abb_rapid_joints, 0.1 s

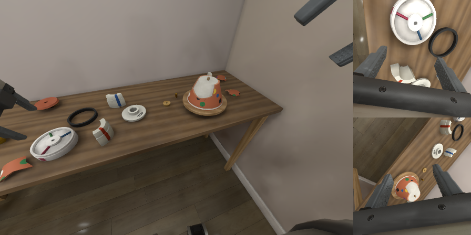R joints 132 74 -67 122 -44 100 -92, 257 -220 404, 30 43 -85, 26 82 51, 71. L joints 70 75 -53 111 -101 95 127, 439 376 180, 30 5 -95, 95 7 30, 86. Torso joints 415. Base. Head -10 44. Camera 121 -14 432, 71 -13 -69, -17 -98 0
T_ROB_R: MoveAbsJ [132.0,74.3,-67.2,121.7,-44.3,100.0,-92.0], vmax, fine, tool0;
T_ROB_R: g_MoveTo 71.1;
T_ROB_L: MoveAbsJ [70.2,75.0,-53.4,111.2,-100.6,95.1,126.5], vmax, fine, tool0;
T_ROB_L: g_MoveTo 86.3;
Set_torso [415.2];
Set_base [0.0,0.0,0.0];
Set_head [-10.0,44.0];

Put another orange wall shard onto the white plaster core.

T_ROB_R: MoveAbsJ [132.0,74.3,-67.2,121.8,-44.3,100.1,-92.0], vmax, fine, tool0;
T_ROB_L: MoveAbsJ [70.3,74.9,-53.4,111.1,-100.7,95.2,126.5], vmax, fine, tool0;
Set_base [-17.7,-0.7,5.1];
Set_head [-10.0,43.9];
